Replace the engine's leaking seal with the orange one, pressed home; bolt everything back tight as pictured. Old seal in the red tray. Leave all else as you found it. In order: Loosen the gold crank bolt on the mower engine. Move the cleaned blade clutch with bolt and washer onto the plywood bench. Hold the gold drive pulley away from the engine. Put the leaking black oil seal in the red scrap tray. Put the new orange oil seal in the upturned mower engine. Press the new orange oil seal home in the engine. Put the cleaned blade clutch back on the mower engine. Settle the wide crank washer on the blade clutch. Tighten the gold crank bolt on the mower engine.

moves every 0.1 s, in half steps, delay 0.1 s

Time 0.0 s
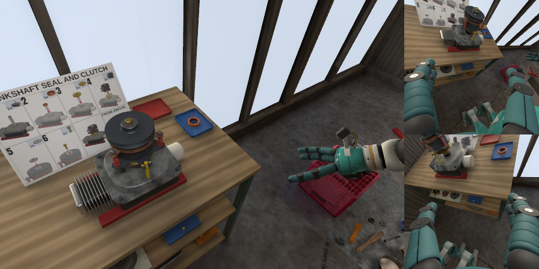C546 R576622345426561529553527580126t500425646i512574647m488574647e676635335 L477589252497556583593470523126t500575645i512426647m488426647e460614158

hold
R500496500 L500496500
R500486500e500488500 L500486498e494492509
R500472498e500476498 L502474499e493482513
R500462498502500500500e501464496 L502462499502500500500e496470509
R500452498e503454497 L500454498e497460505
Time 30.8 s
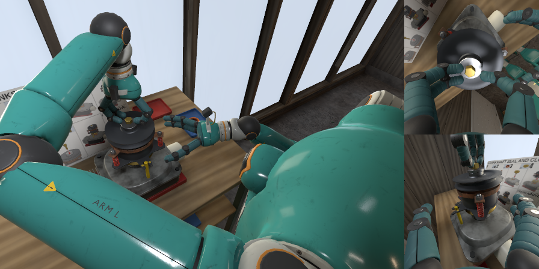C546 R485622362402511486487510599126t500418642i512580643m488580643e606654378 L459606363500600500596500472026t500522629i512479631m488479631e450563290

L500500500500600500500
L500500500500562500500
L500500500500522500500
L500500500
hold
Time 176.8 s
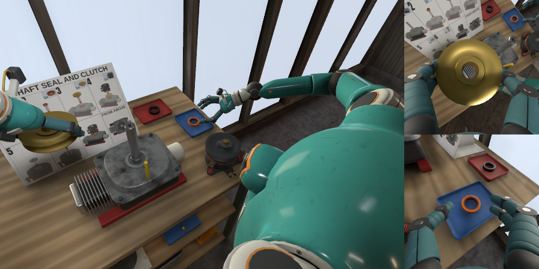C546 R512663439417556502492485599066t500458646i512541647m488541646e630603420 L427591336500585553600500501099t500556646i512441647m488439647e449558235

R462530503499498498500t500498500i500501500m500501500
R471528501
R484526500500500500500t500496500i500503500
R494524500i500501500
R500522502
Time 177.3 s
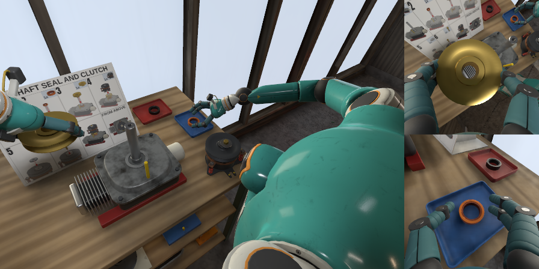C546 R504671439418557501491486599064t500459645i512540646m488539646e621611420 L427591336500585553600500501099t500556646i512441647m488439647e449558235

R501514502
hold
hold
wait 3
Rt500520500m500482500
Rt500531498m500477499
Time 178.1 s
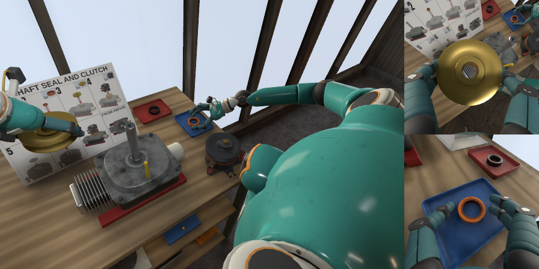C546 R504673439418557501491485599063t500459645i512540646m488539646e620613419 L427591336500585553600500501099t500556646i512441647m488439647e449558235

Rt500531497m500476497
Rt500532493m500473494
R500500500t500535488m500470492
Rt500536485m500468492
Rt500532486m500463491
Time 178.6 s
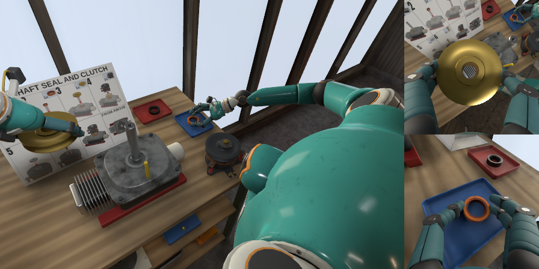C546 R504673439418557501491485599044t500480648i512540646m488541649e620613419 L427591336500585553600500501099t500556646i512441647m488439647e449558235

Rt500528487m500459490
Rt500525488m500456489
hold
hold
R500478500
R499456498
